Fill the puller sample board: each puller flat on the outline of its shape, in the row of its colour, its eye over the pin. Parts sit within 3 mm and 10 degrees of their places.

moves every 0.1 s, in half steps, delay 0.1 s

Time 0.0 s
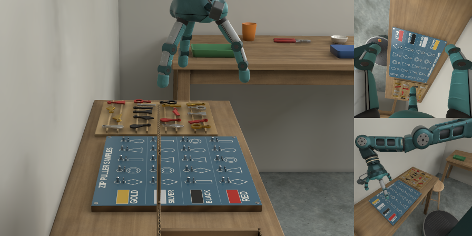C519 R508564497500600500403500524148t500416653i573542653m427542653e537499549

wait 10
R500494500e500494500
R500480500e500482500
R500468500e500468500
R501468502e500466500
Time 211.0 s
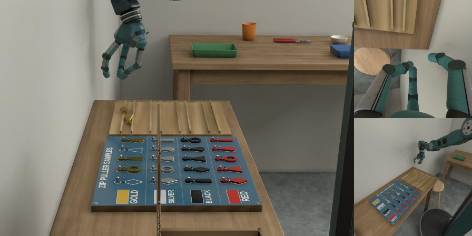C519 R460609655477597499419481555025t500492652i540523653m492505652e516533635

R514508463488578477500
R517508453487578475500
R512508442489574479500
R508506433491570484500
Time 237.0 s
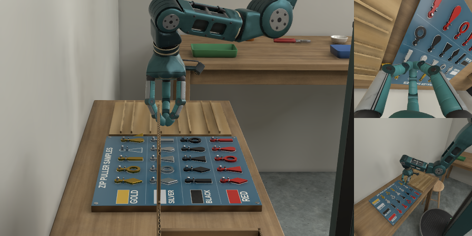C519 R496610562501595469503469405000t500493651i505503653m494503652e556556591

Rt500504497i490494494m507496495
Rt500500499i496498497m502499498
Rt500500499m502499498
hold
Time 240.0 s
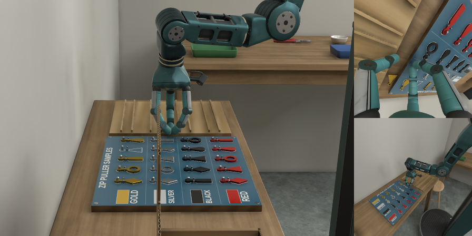C519 R497618569502594467504467406024t500456652i507504652m493504652e559557593

R502498499t500486501
R501494502t500488501
R499490503t500493501
R501486502t500502500
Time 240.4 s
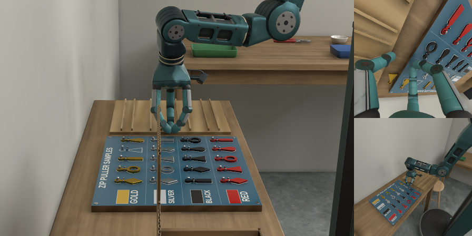C519 R497617569502595467504467406031t500446653i507504652m493504652e559557593

R500484500t500509500
R500488500
R499492498
hold
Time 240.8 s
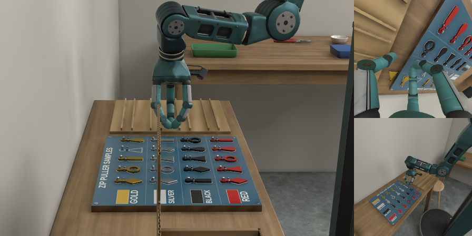C519 R497614569502594467504467406026t500453653i507504652m493504652e559557593

hold
hold
hold
R480488504511508500500
R458476508523516498500
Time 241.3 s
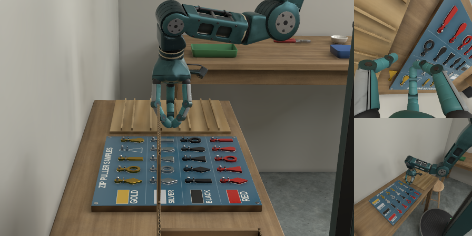C519 R497614569502595468504468405025t500454653i507504652m493504652e557556593

R444484507528524499500
R440500509530530498500
R449508509529534496500
R462512508524536496500
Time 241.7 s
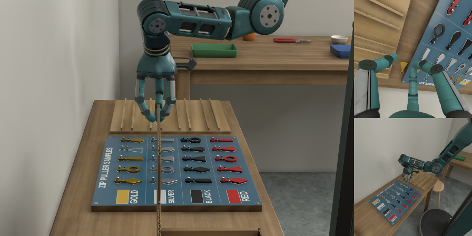C519 R485611572499599488484488402025t500454653i507504652m493504652e542549585

R483514505518532496500
R500512504510524498500
R503508503504512500500
hold
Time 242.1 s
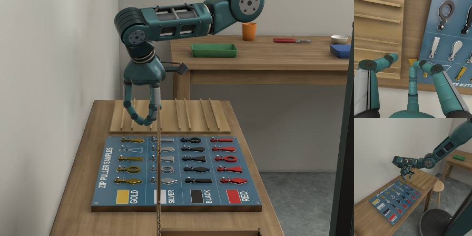C519 R481614573500600500464500407025t500454653i507504652m493504652e535544582

R500500500500500500500
hold
Rt500513500m491505501
Rt500513503m492505499
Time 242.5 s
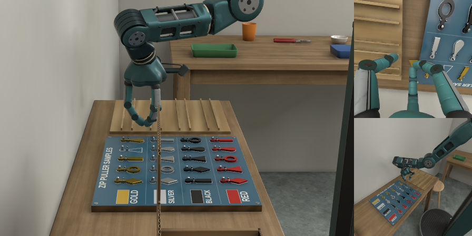C519 R481614573500600500464500407024t500457653i507504652m491505652e535544582

Rt500512503m490506501
Rt500515501m487507502
Rt500519498m486508503
Rt500520497m486508502
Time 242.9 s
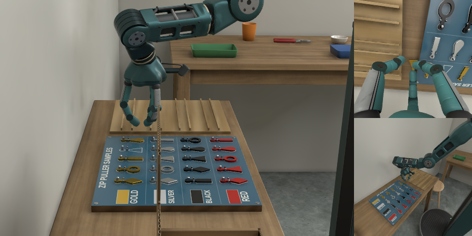C519 R481614573500600500464500407020t500481655i506504651m475515654e535544582

Rt500516496m486508501
Rm486508500
Rm486508499
Rm487508498
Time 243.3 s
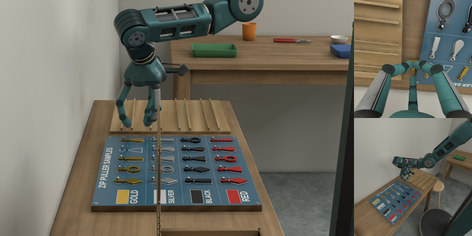C519 R481614573500600500464500407025t500491652i507504651m460523654e535544582

Rm488507498
hold
hold
R500508500
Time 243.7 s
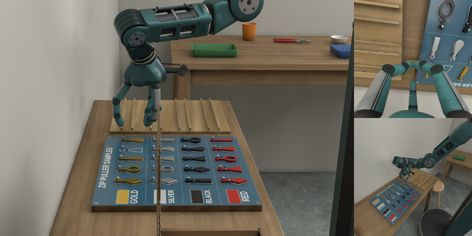C519 R481614573500600500464500407034t500491652i507504651m449529652e535544582

R500518500
R500522500
R502522499
R502520499
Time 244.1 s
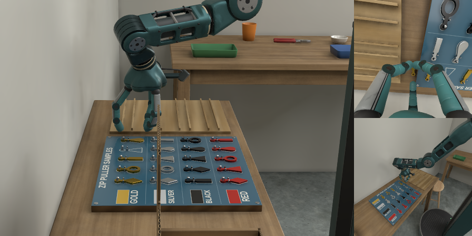C519 R482619573500600500464500407034t500491652i507504651m448530652e534543581

R500520500
R500514500
R499508498
R499504498
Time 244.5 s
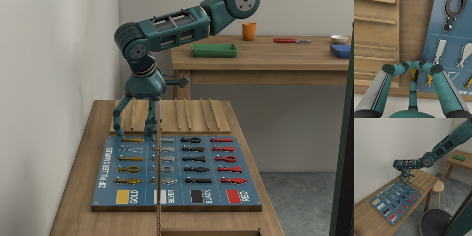C519 R481622573500600500464500407034t500491652i506504651m448530652e532542581

R500502500499498498500
Ri499499500
R500502500500500500500
Rt500502500i500500501m503499500
Rt500504500i498499501m504497500
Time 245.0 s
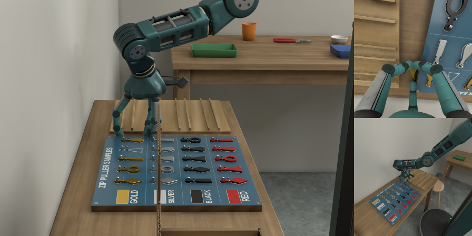C519 R481622573500600500464500407033t500491652i506503651m449530652e532542581

R497500499
Rm505497500
R497502499m504497500
R497502499m504497500
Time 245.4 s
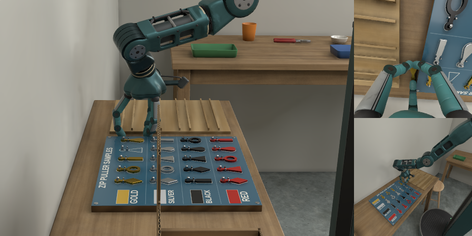C519 R481622573500600500464500407029t500492654i506503653m454527652e532541581

Rm504497500
Rm504497500
Rt500504497i497498498m503498500
Rt500506497i495497497m505497500
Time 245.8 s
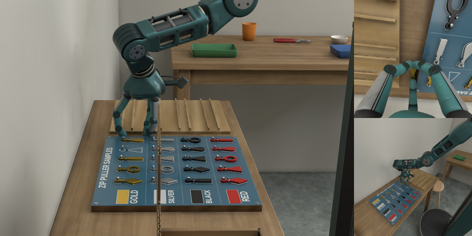C519 R481622573500600500464500407027t500492653i506503653m456525653e531541581

hold
Ri496498497
Rt500505497
hold
Ri496498498
R499494498t500504498
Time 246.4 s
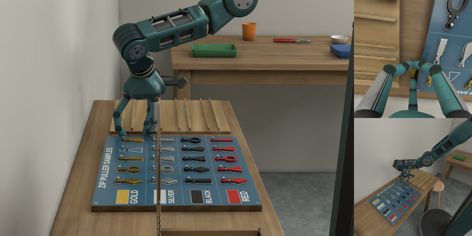C519 R481622573500600500464500407027t500492653i506503652m456525653e531541581

R499488498
R502476499i497498498
R503468501t500503498
R501470502t500501499i500500501m504498500
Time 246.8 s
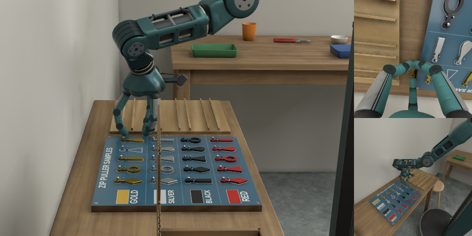C519 R481618573500600500464500407024t500492653i506503652m461523652e534543581

R499478503
Rm504497500
R500498500m504497500
Rm504497500
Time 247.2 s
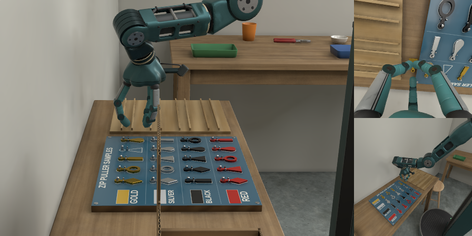C519 R481614573500600500464500407021t500491653i507504653m465520653e534543582

Ri499500499m505497500
Rt500498499m505497500
Rm504497500
Rt500498500m504497500
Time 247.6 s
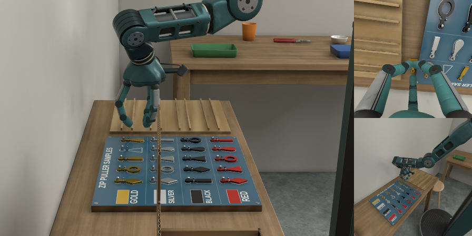C519 R481614573500600500464500407018t500490652i506504653m470517653e534543582

Rt500498500m504497500
Rt500498500i499499500m504497500
Rm504497500
Rt500499500m504497500
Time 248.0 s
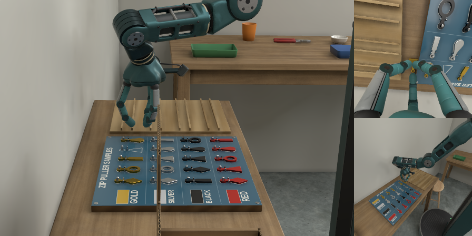C519 R481614573500600500464500407015t500487652i506503653m475514653e534543582

Rt500499500m505497500
Ri499499500m505497500
Rm505497500
Rm505497500
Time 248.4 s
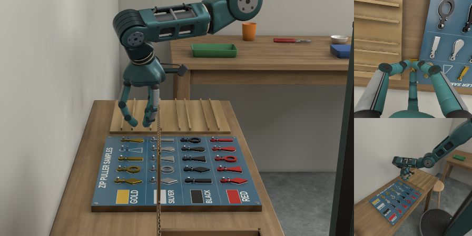C519 R481614573500600500464500407011t500486652i505503653m481511653e534543582

Rm505497500
Rm505497500
Rm505497500
Rm505497500
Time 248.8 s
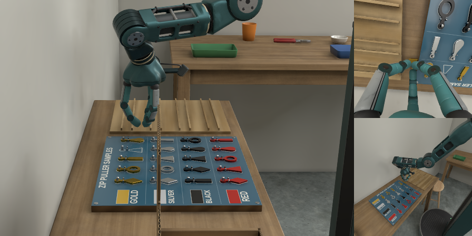C519 R481614573500600500464500407006t500486652i504502653m487508653e534543582

Rm505497500
Rt500503500i503501500m500500499
Rm497501500
Rt500504500
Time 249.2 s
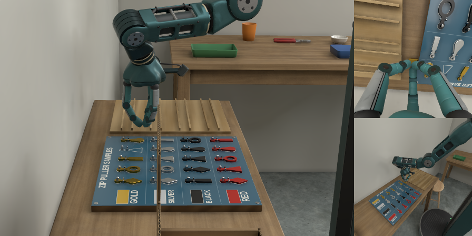C519 R481614573500600500464500407004t500488652i505503653m490506653e534543582

Rt500505499i500500499m497501500
Rm497501500
hold
Rm497501500
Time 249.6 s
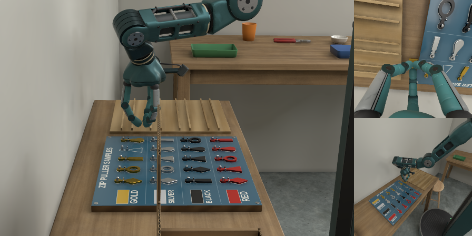C519 R481614573500600500464500407005t500492652i507504652m486508653e534543582

Rm497501500
Rm497502500
Rm497502500
Rm496502500
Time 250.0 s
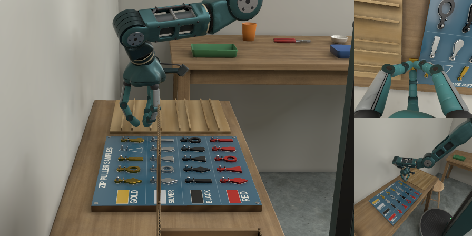C519 R481614573500600500464500407008t500492652i507504652m482510653e534543582

Rm496502501
Rm496503501
Rm496503501
Rm496502500
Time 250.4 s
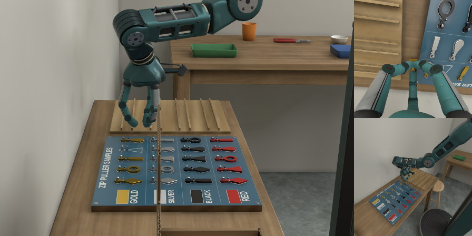C519 R481614573500600500464500407012t500492652i507504652m477513654e534543582

Rm496502500
Rm496502500
Rm495503501
Rm495503501
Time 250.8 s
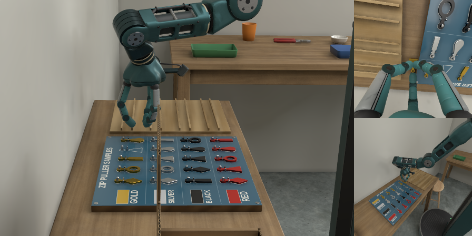C519 R481614573500600500464500407015t500492652i507504652m473515654e534543582

Rm495503500
Rm496502500
Rm496503500
Rm495503500
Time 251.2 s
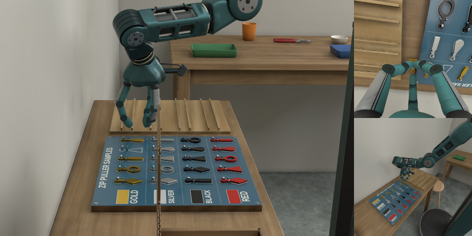C519 R481614573500600500464500407019t500492652i507504652m468519654e534543582

Rm495503500
Rm495503500
Rm495503500
Rm495503500
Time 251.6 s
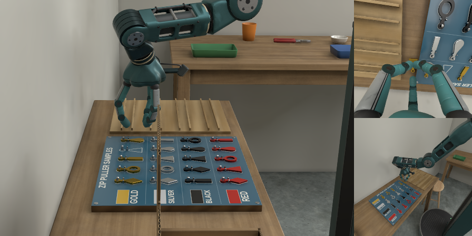C519 R481614573500600500464500407024t500492652i507504652m462522654e534543582

Rm495503500
Rm496503500
Rm496502499
Rm496502499
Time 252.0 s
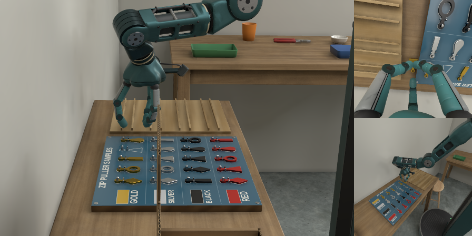C519 R481614573500600500464500407028t500492652i507504652m456525654e534543582

Rm496502499
Rm495503499
Rm495503499
Rm495503499
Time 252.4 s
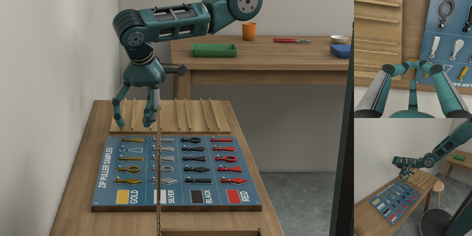C519 R481614573500600500464500407032t500492652i507504652m451528653e534543582

hold
hold
hold
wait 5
R503508501500502500500
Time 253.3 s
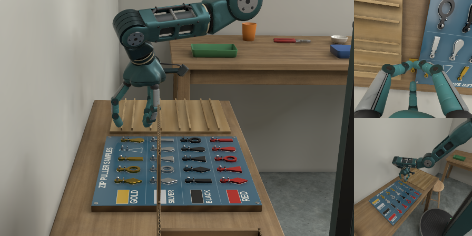C519 R481614573500600500464500407034t500492652i507504652m448530652e534543582

R504518500500504500500
R504522500500504500500
R504520500500504500500
R503520501
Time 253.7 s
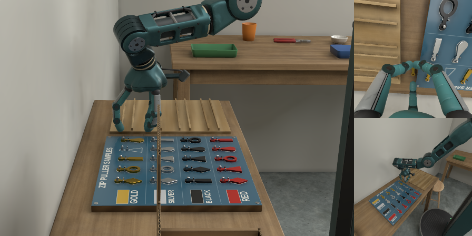C519 R482619573500600500461500408034t500492652i507504652m448530652e534543581

R500520500
R500514500
R500510500
hold
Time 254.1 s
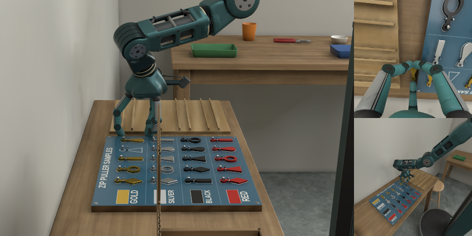C519 R482622573500600500461500408034t500492652i506504652m448530652e532542581

Ri499499499
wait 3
R500504500
R497504499
hold
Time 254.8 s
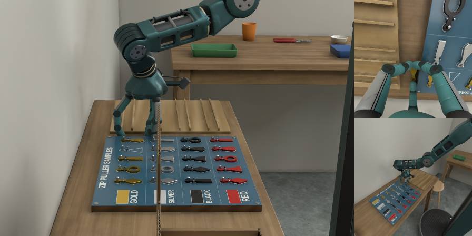C519 R482622573500600500461500408033t500492652i506503651m448530652e532541581

hold
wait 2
Rt500504500i498499501m505497500
R497502497
Rt500504500i498499501m505497500
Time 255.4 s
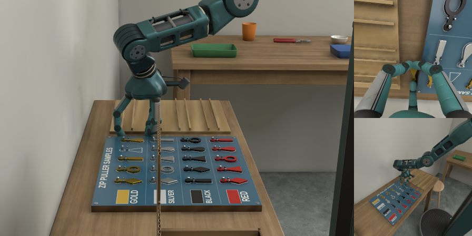C519 R482622573500600500461500408031t500492653i506503652m452528652e532541581

R497502497m505497500
hold
Rt500503498i499499499m505497500
Rm504497500
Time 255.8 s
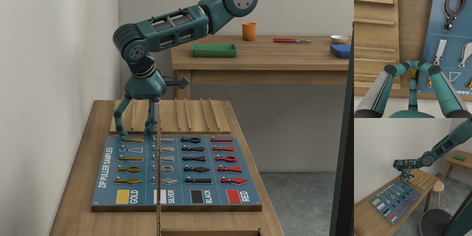C519 R482622573500600500461500408027t500492654i505503653m456526652e531541581

Rt500504497i498499498m502499500
Rt500506497i495497497m505497500
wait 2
Rt500505498
Ri496498498
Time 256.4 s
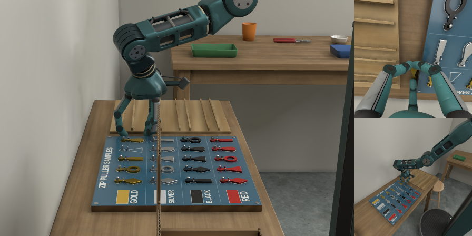C519 R482622573500600500461500408027t500492653i506503653m456525652e531541581

Rt500504497i496498497
R498496496
R498488496
R499476498i496498498
R500466500
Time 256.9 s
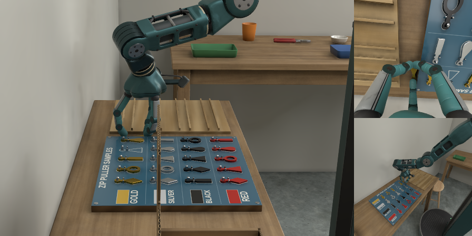C519 R481620573500600500461500408027t500492652i506504652m456525652e533542581

R501468502
R501476502t500503499
hold
R500498500t500498500i501501500m502499500
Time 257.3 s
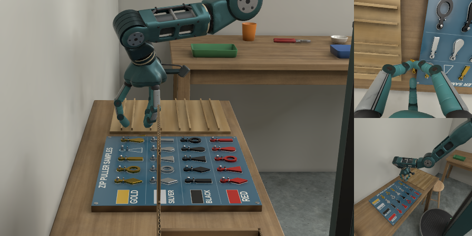C519 R481614573500600500461500408024t500492653i506503652m460523652e534543582

Rt500500499m504498500
Rm504498500
R500500500t500501500m504498500
Ri499500500m504498500
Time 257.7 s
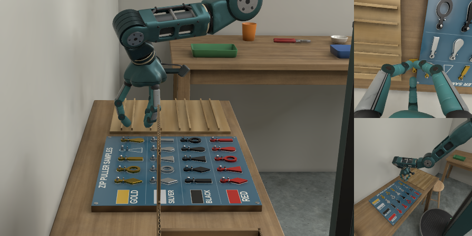C519 R481614573500600500461500408023t500491652i507504653m464521652e534543582

Rt500501500m504498500
Rt500502500i502501500m504498500
Rm504498500
Rm504498500
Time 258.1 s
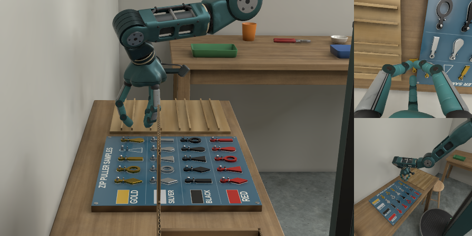C519 R481614573500600500461500408020t500492653i509505653m469518652e534543582

Ri501501500m504498500
Rt500502500m504498500
Rm504498500
Rm504498500
